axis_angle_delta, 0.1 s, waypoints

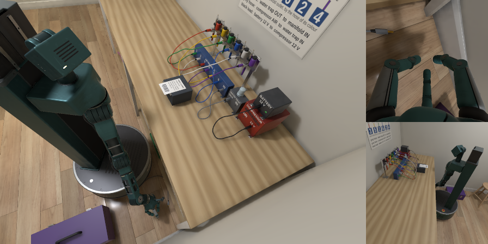R 364 -332 108, 38 -47 -79, -42 -86 30, 31, tips 0 -24 152, 21 12 153, -21 12 153. Base. Camera 441 -419 1432, 3 55 -84, 99 9 9

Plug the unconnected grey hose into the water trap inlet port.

position: 2.7 3.6 1.9; rotation: -0.08 -0.07 0.99 10.9; gripper: 3.6; thumb: 0.0 -0.2 0.0; index: 0.2 0.2 0.0; middle: -0.2 0.1 0.0
base: 0.0 0.0 0.0
